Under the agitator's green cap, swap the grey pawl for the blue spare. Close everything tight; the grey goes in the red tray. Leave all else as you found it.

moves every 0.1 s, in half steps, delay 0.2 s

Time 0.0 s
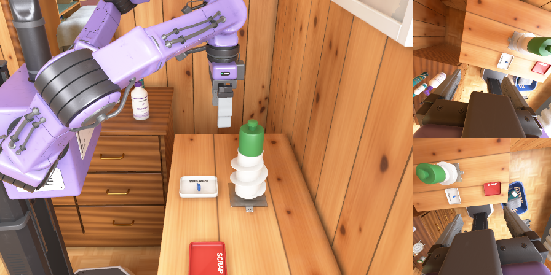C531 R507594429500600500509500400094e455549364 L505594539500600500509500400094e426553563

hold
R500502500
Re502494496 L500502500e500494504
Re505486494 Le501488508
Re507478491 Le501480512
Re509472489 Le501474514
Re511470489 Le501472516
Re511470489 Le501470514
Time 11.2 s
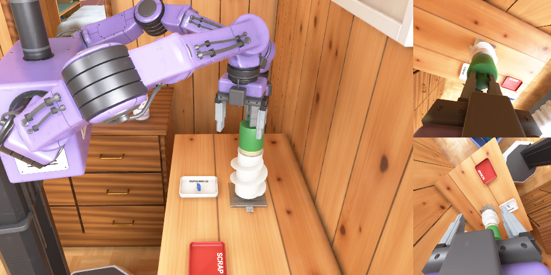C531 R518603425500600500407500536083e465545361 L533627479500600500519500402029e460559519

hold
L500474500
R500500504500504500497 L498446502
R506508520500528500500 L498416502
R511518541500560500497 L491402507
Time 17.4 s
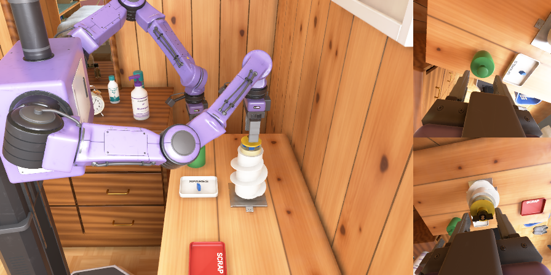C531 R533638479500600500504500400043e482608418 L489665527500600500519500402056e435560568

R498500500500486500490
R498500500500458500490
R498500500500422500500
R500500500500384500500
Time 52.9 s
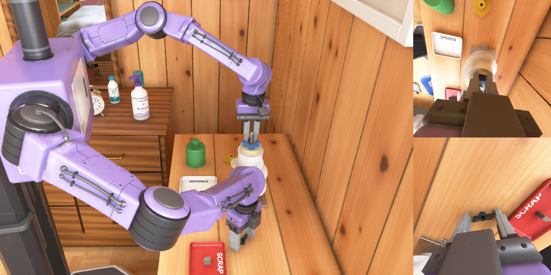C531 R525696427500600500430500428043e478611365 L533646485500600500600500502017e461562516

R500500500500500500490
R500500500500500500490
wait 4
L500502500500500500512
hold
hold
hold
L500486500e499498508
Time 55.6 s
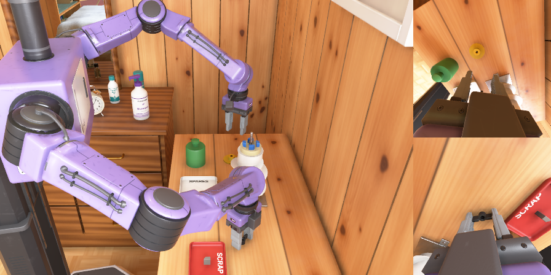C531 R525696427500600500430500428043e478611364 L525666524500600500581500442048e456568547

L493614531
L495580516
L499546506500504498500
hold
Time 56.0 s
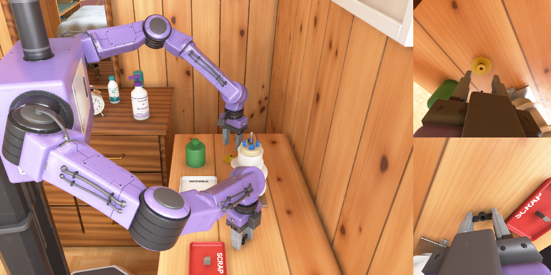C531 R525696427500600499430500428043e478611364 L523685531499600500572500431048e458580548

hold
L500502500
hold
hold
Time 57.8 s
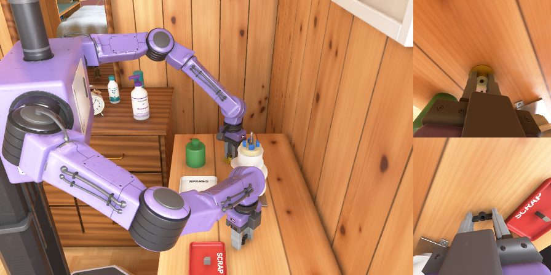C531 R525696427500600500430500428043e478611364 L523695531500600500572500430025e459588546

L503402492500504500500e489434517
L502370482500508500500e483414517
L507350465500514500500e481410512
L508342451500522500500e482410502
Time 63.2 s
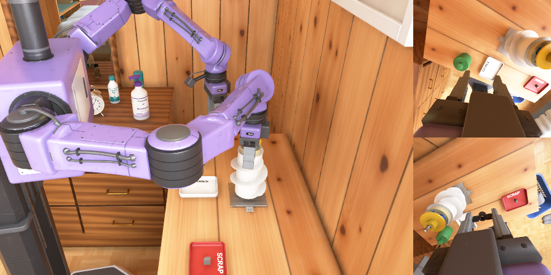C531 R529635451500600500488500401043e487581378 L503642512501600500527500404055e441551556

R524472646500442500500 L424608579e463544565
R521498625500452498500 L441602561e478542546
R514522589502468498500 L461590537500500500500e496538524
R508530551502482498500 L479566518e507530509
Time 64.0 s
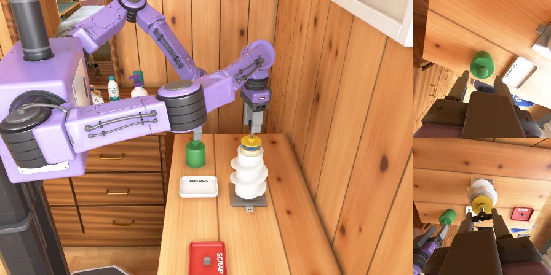C531 R533632479500600500528500404043e487578409 L489667527500600500527500404059e436561568

R498502500
hold
R500506498 L500514498500500500497
R500510498 L500536498
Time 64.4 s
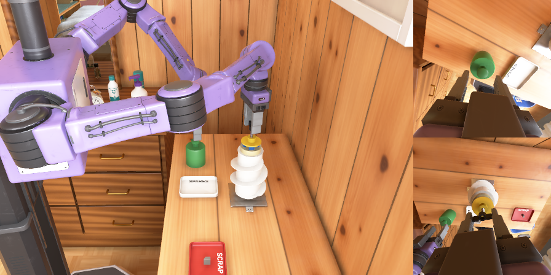C531 R533632479500600500528500404043e487578409 L489667527500600500527500404059e436561568

R500518500 L500556498
R500522500 L500562498
R500524500 L502550498e521528492
R500522500 L500532498
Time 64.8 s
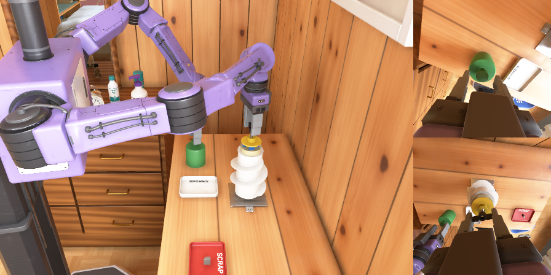C531 R533634479500600500528500404043e487580409 L489674527500600500527500404056e439564567

R500518500
R498512500
L500500500
hold
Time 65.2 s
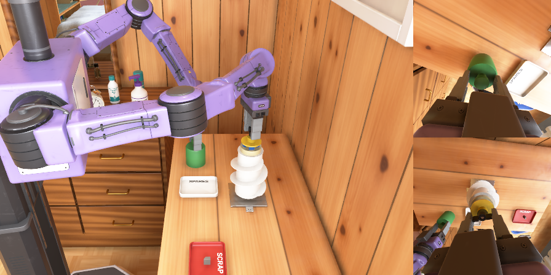C531 R533637479500600500528500404043e487581409 L489678527500600500527500404056e440566566

L500500500500500500460
L500500500500500500460
L500500500500500500460
L500500500500500500471
hold
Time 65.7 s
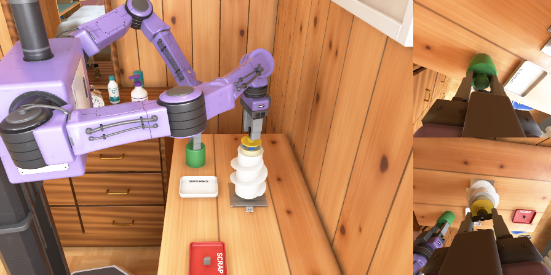C531 R533637479500600500528500404043e487581409 L489678527500600500527500404029e440566566

hold
R500504500500528500500
R500504500500558500500
R500504500500598500500
R500504500500626500500
R500504500500644500500e500522496
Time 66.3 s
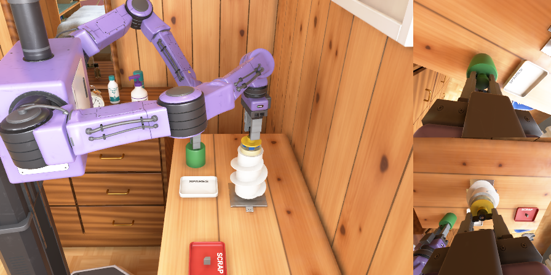C531 R533637479500600500512500401043e487582409 L489678527500600500527499404029e440566566

R500504500500654500500
R500504500502656500500
R500506500500658500500
R500506500500658500500
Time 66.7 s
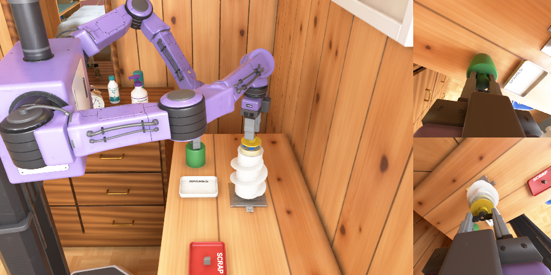C531 R533637479500600500441500419043e488584409 L489678527500600500527499404029e440566566

R500506500500658500500
R498506500500658500500
R498506500500660500500e500526498 Le502500500
R498506500500660498500
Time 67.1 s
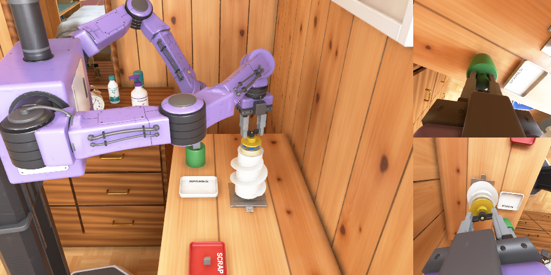C531 R533637479500600500401500489043e488586409 L489678527500600500527500404029e440566566

R498506500500660498500
R498506500500658498500
R498506500500658500500
R498506500500658500500
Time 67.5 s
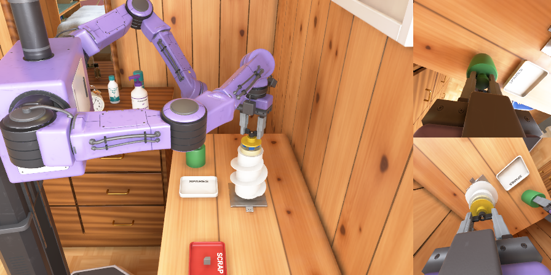C531 R533637479500600500426500567043e488590409 L489678527500600500527500404029e441566566

R498506500500658500500e499530508
R498506500500658500500
R498506500500660500500
R498506500500660500500
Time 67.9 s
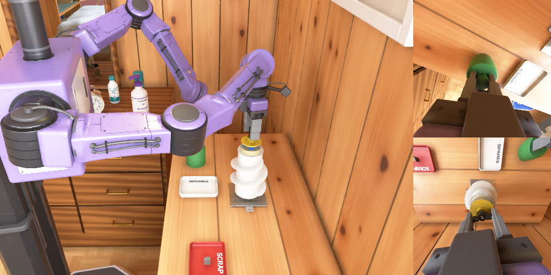C531 R533637479500600500500500600043e487593410 L489678527500600500527500404029e440566566

R500506500500660500500
R500506500500658500500
R500506500500658500500
R500506500500658500500e493530517
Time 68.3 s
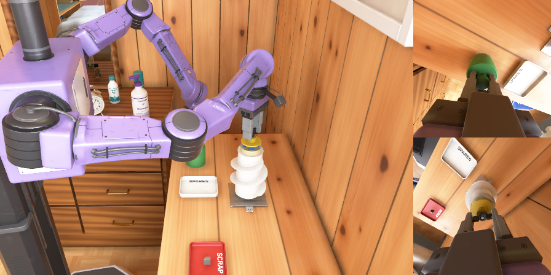C531 R533637479500600500575500566043e487597411 L489678527500600500527499404029e440566566

R498506500500660500500
R498506500500660500500
R498506500500658500500
R498506500500658500500
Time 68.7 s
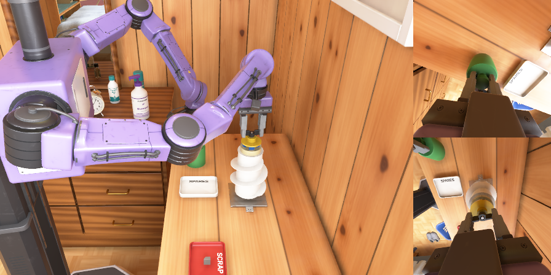C531 R533637479500600500599500489043e485601412 L489678527500600500527500404029e440566566

R498506500500656500500
R498506500500642500500
R498506500500622500500
R498506500500592500500e489522515
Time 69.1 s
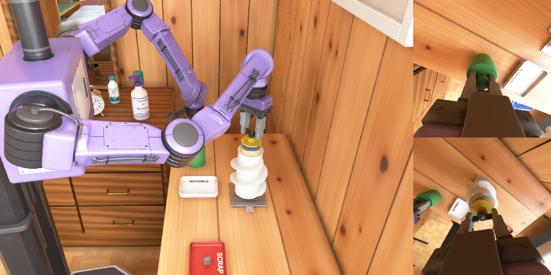C531 R533637479500600500558500419043e484604415 L489678527500600499527499404029e440566566

R498506500500564500500
R498506500500540500500
R498506500500520500512
hold
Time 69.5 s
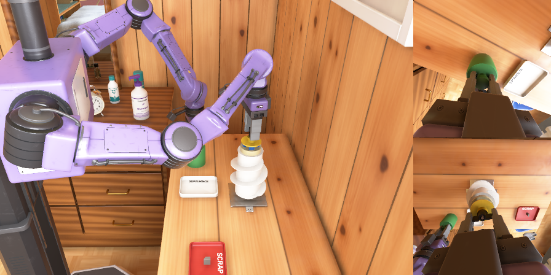C531 R533637479500600500514500401043e483607417 L489678527500600500527499404029e441566566

hold
hold
R500500500500496500500
R500500500500472500500
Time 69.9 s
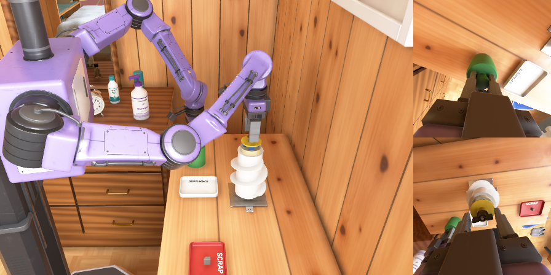C531 R533638479500600500508500400055e482608417 L489678527500600499527499404029e440566566

R500500500500440500500
R502498500500400500500
R502498500500370500500
R500500498500352502500
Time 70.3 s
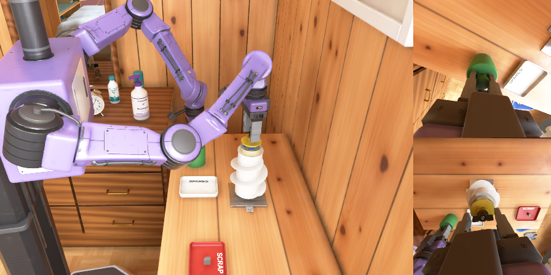C531 R533638479500600500532500405055e483607416 L489678527500600499527499404029e440566566

R500500498500344502500e509482487
R500500498500340500500
R500500500500338500500
R500498500500338500500
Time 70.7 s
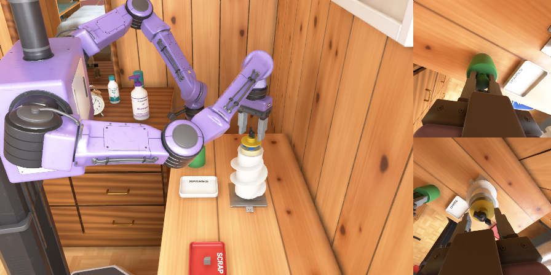C531 R533638479500600500591500458055e484604414 L489678527500600499527499404029e440566566

R500500500500338500500
R500498500500338500500
R500500500500338500500
R500500500500338500500
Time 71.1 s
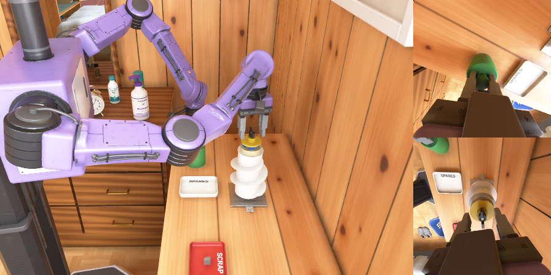C531 R533638479500600500591500543055e486600412 L489678527500600500527499404029e440566566

R500500500500338500500
R500500500500338502500
R500498500500338500500e503480492
R500500498500338500500
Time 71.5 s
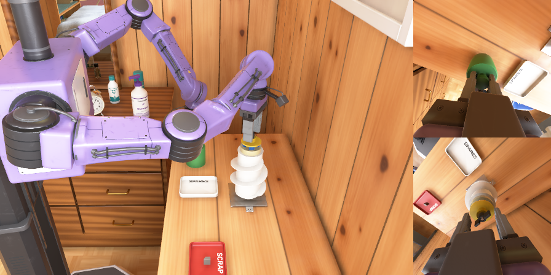C531 R533638479500600500526500597055e487595410 L489678527500600500527499404029e440566566

R500500500500338500500
R500500498500338500500
R500498500500338500500
R500500500500338502500
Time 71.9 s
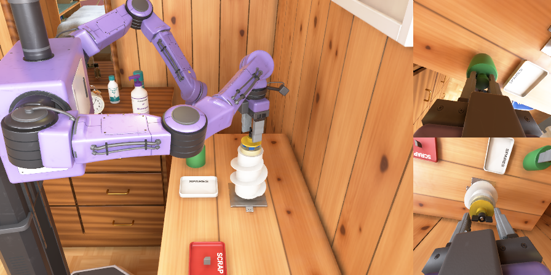C531 R533638479500600500443500582055e487592409 L489678527500600500527500404029e440566566

R500498500500338500500e502484500
R500500500500338500500
R500498500500338500500
R500500500500338500500
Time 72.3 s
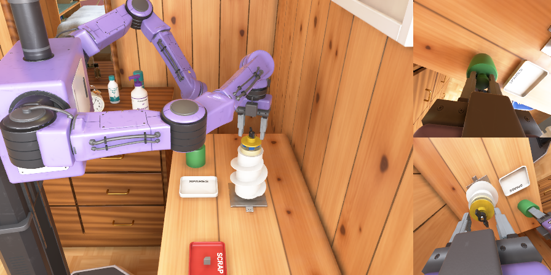C531 R533638479500600500400500509055e488589409 L489678527500600499527499404029e440566566

R500500500500338502500
R500500500500338500500
R500500500500342500500
R500500500500356500500
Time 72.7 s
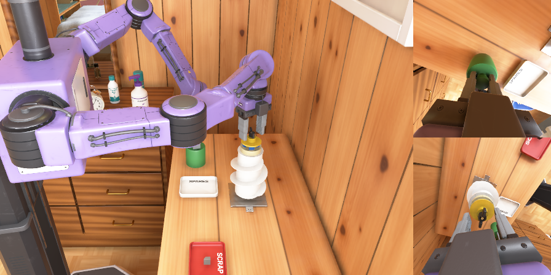C531 R533638479500600500429500430055e488586409 L489678527500600500527499404029e440566566

R500500498500378500500
R500500498500408500500
R500498500500434500500
R500498500500462500500
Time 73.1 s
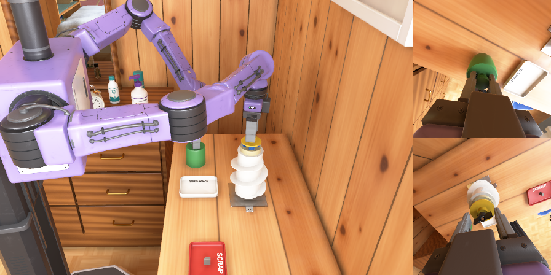C531 R533638479500600500491500400055e488583408 L489678527500600499527499404029e440566566

hold
hold
hold
hold
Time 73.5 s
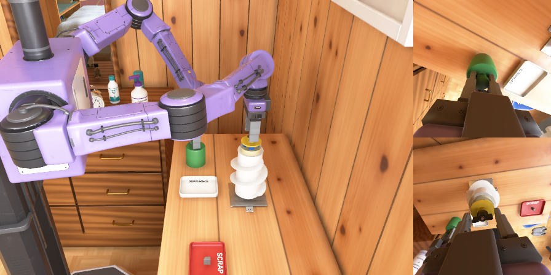C531 R533638479500600500507500400055e488582408 L489678527500600500527499404029e440566566

R500500500500500500460
R500500500500500500460
R500500500500500500460
R500500500500500500490
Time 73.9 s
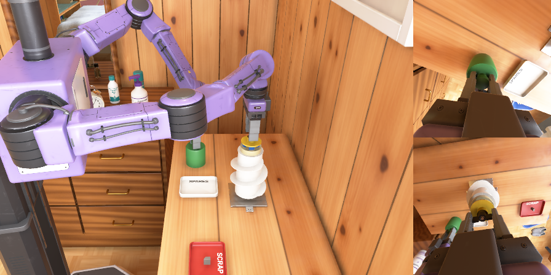C531 R533638479500600500507500400043e488582408 L489678527500600500527500404029e440566566

R500500500500504500490
R500500500500528500490e502510504
R500500500500560500500
R500500500500600500500
R500502500500630500500
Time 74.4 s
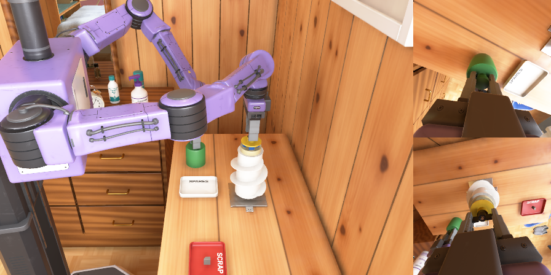C531 R533638479500600500496500400043e488583408 L489678527500600500527500404029e441566566

R500502500500648500500
R500502500500656500500
R500502500500660500500e500522502
R500502500500662500500
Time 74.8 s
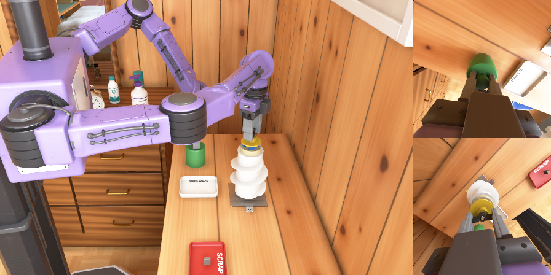C531 R533638479500600500431500428043e488585409 L489678527500600500527499404029e441566566

R500502500500662500500
R500502500500664500500
R500502500500662500500
R500502500500662500500e498524504
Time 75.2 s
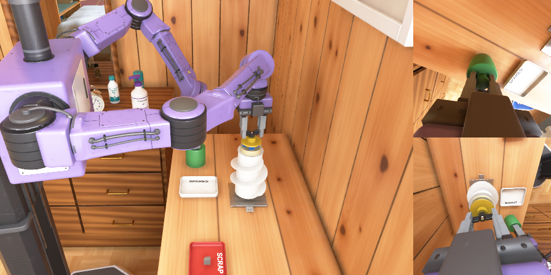C531 R533638479500600500400500506043e488588409 L489678527500600499527499404029e440567566

R500502500500662500500
R500502500500664500500
R500502500500664500500
R500502500500662500500
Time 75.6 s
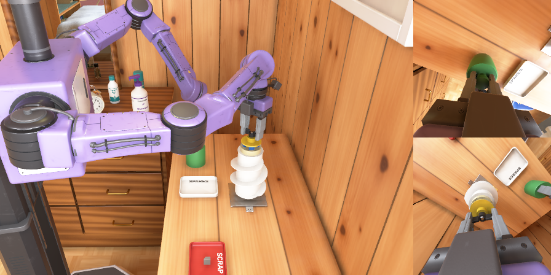C531 R533638479500600500440500580043e487592410 L489678527500600500527500404029e440567566

R500502500500662500500e495530506
R500502500500662498500
R500502500500662498500
R500502500500662498500
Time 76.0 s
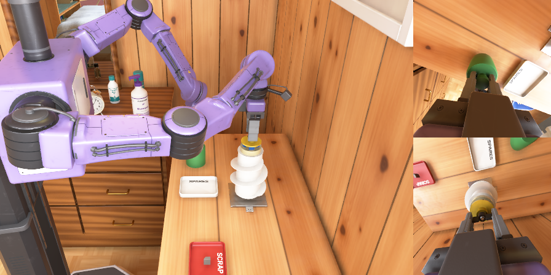C531 R533638479500600500523500597043e487596410 L489678527500600500527500404029e440566566

R498502500500662500500
R500502500500662500500
R500502500500664500500
R500502500500664500500
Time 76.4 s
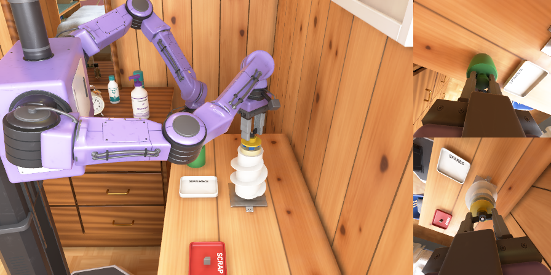C531 R533638479500600500589500546043e486599412 L489678527500600500527500404029e440566566

R500502500500664500500e491528517
R500502500500662500500
R500502500500662500500
R500502500500658500500
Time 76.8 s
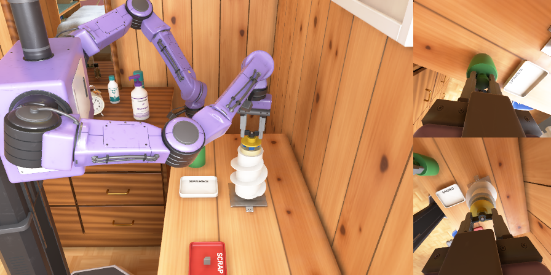C531 R533638479500600500592500461043e485603413 L489678527500600500527500404029e440566566

R500502500498644500500
R500502500498624500500
R500502500498594500500
R500502500498566500500e491512515
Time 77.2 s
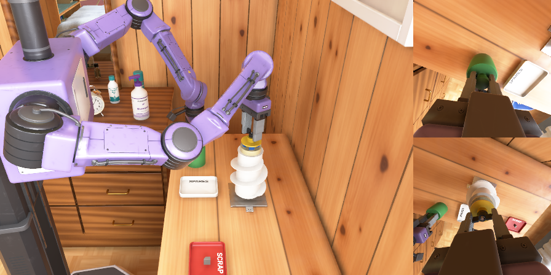C531 R533638479500600500537500407043e483606416 L489678527500600500527500404029e440566566

R500502500498538500500
R500502500498520500512
hold
hold
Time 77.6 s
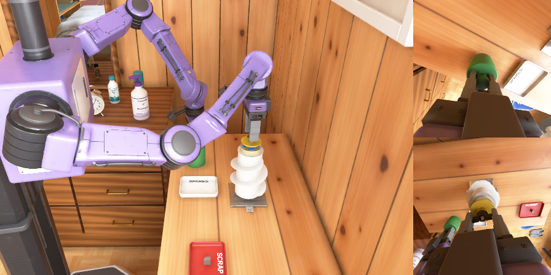C531 R533638479500600500509500400055e482608417 L489678527500600500527500404029e440566566

hold
R498498500500494500500
R498498500500470500500
R500498500500438500500
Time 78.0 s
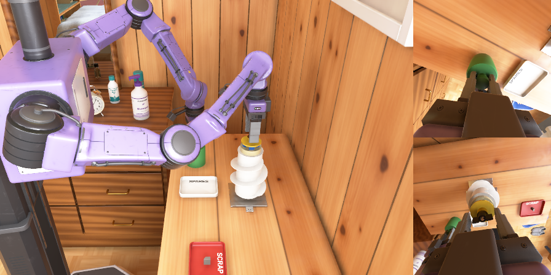C531 R533638479500600500508500400055e482608418 L489678527500600499527499404029e440566566

R500500500500400500500
R500500500500370500500
R500500500500352500500
R500500500500344500500
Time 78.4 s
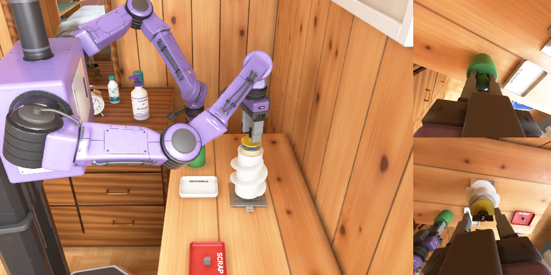C531 R533638479500600500549500413055e483606416 L489678527500600499527499404029e440566566

R500500500500340500500
R502500498500338502500
R500500498500338502500
R502500498500338502500e507478489
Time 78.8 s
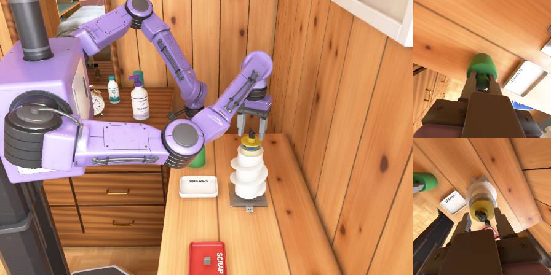C531 R533638479500600500598499479055e485603413 L489678527500600500527499404029e440566566

R500500500500338500500
R500498500500338500500
R500498500500338500500
R500500500500338500500
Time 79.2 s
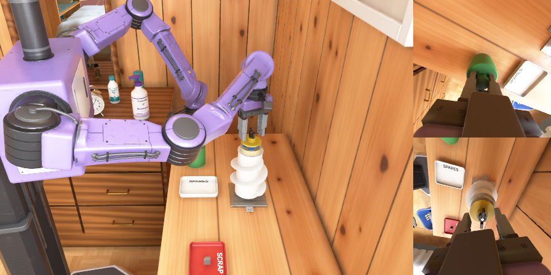C531 R533638479500600500579500561055e486599412 L489678527500600500527500404029e440566566

R500500500500338500500
R500500500500338500500
R500500500500338502500e501482494
R500498500500338502500
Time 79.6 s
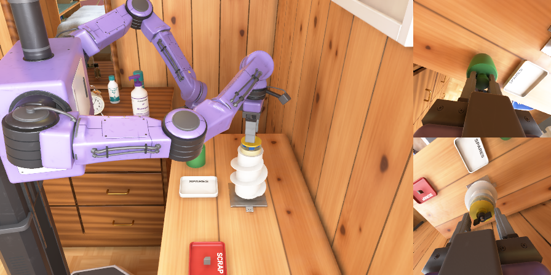C531 R533638479500600500504500600055e487595410 L489678527500600500527499404029e440566566

R500500500500338502500
R502498500500338500500
R500500498500338500500
R500500498500338500500
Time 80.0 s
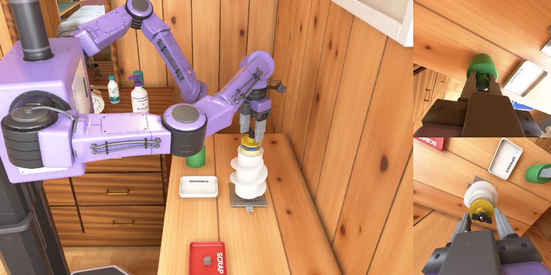C531 R533638479500600500427500568055e487591410 L489678527500600500527499404029e440566566

R500500500500338500500
R500500500500338502500
R500498500500338502500e500486498
R500498500500338502500
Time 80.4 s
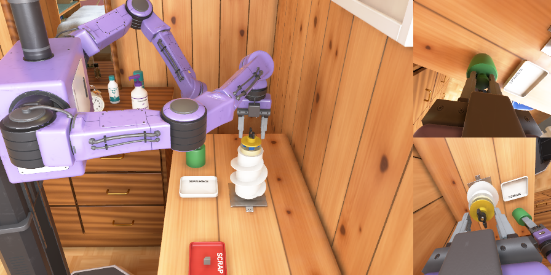C531 R533638479500600500401500488055e488588409 L489678527500600500527500404029e440566566

R500500500500338500500
R500500500500342500500
R500500500500356500500
R500498500500378500500
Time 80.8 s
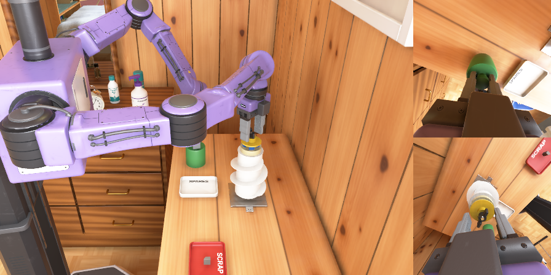C531 R533638479500600500445500416055e488585409 L489678527500600500527499404029e440566566

R500500500500406500500
R500500500500434500500
R500500500500462500500
hold
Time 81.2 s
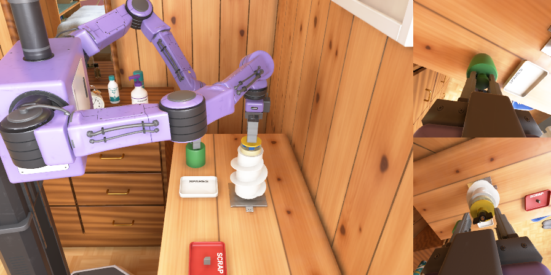C531 R533638479501600500500500400055e488583409 L489678527500600500527499404029e440566566

hold
hold
hold
R500500498500500500460
